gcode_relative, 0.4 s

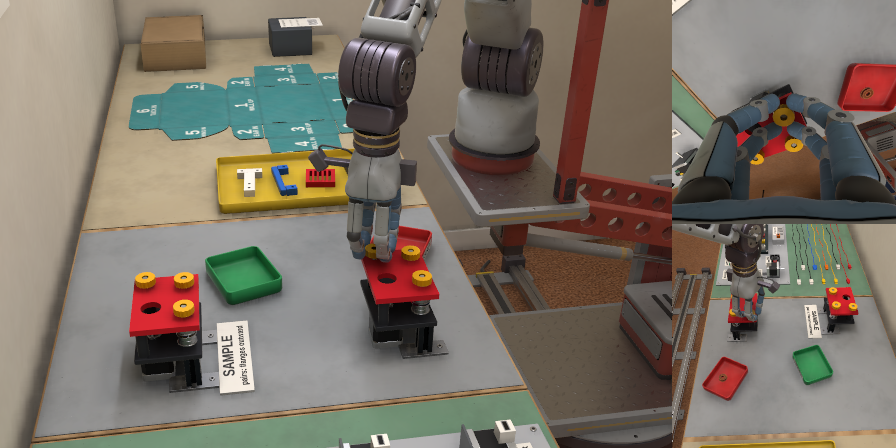R 636 456 920, -1 0 -100, -41 -91 1, 7, tips 19 -12 147, 18 11 146, -18 11 146, -18 -11 146. Camera 839 1392 1502, -14 -86 -50, -99 16 0

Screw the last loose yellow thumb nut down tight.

G91 G1 X0.0 Y0.0 Z0.0 A0.0 B0.0 C8.9 S13.6
M100 (ring) 0.0 -1.9 -0.4
